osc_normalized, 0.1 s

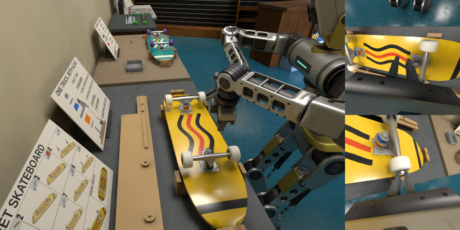R 433 -134 125, 64 -35 -69, 18 -80 57, 12. L 429 207 205, 0 -30 -95, 0 95 -30, 19. Base. Camera 560 813 645, 4 -83 -56, -100 -5 -1

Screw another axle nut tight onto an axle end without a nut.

[0.002, 0.000, 0.001, 0.147, 0.032, 0.002, 0.99, 0.000, 0.000, 0.000, 0.000, 0.000, 0.000, 0.65, 0.000, 0.000, 0.000]
